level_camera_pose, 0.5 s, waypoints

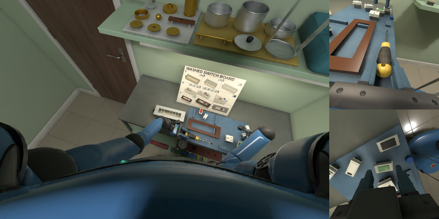R 510 839 190, 0 100 0, -59 0 -81, 52. L 164 880 263, 87 39 -30, -33 0 -94, 32. Base. Camera 1752, 0 88 47, 100 0 0
R628710298500600500441500419052 L541720316587539470467500406032 B500500500

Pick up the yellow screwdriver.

R628710297 L541713316586540469466501406000
